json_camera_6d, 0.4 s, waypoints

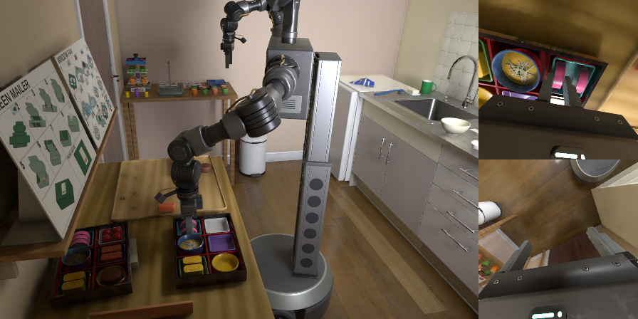R -58 -533 2039, -2 90 43, -11 43 -90, 110. L -161 220 1172, -2 90 43, -18 -43 88, 21. Base. Camera 753, 2 -90 -43
{"right": {"position": [-0.058, -0.533, 2.039], "rotation": [0.993, 0.066, -0.094, -0.114, 0.429, -0.896], "gripper": 0.110}, "left": {"position": [-0.161, 0.220, 1.172], "rotation": [-0.983, 0.062, -0.174, -0.184, -0.431, 0.883], "gripper": 0.021}, "base": [0.000, 0.000, 0.000]}

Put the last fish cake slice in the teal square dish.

{"right": {"position": [-0.059, -0.533, 2.039], "rotation": [0.993, 0.066, -0.094, -0.114, 0.429, -0.896], "gripper": 0.110}, "left": {"position": [-0.164, 0.192, 1.172], "rotation": [-0.980, 0.069, -0.185, -0.196, -0.430, 0.881], "gripper": 0.021}, "base": [0.000, 0.000, 0.000]}
